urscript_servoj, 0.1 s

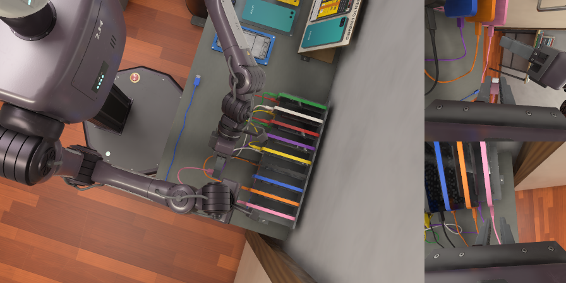R joints 0 1 -1 104 -19 -89 20, 496 -200 142, 26 0 -97, -1 -100 -1, 17. L joints 35 23 -63 87 -46 -5 121, 425 -131 161, 1 -82 -58, 1 -58 82, 16. Torso joints 898. Base. Camera 429 -171 1334, -4 10 -99, 95 31 0
servoj([-0.0069, 0.0104, -0.0123, 1.8201, -0.3231, -1.5447, 0.3509]) # right
rq_move(216) # right
servoj([0.6190, 0.3947, -1.1006, 1.5152, -0.8005, -0.0857, 2.1040]) # left
rq_move(218) # left
set_torso([0.898])
set_base([0.000, 0.000, 0.0000])

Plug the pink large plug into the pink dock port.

servoj([-0.0222, 0.0132, 0.0268, 1.8429, -0.4926, -1.5259, 0.4980]) # right
servoj([0.6183, 0.3898, -1.1021, 1.5124, -0.7980, -0.0884, 2.1025]) # left
rq_move(255) # left
